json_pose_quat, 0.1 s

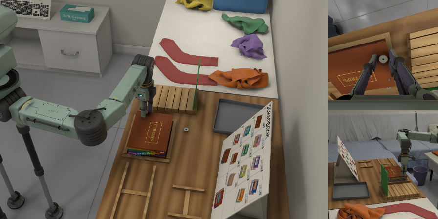R 623 334 75, 0 0 -100, 3 100 0, 29. Base. Camera 1116 -771 1191, -25 69 -68, 93 36 1
{"arm": {"position": [0.623, 0.334, 0.075], "rotation": [0.001, 0.015, 1.000, 0.000], "gripper": 0.029}, "base": [0.000, 0.000, 0.000]}

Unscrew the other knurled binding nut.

{"arm": {"rotation": [0.001, 0.265, 0.964, -0.001]}}
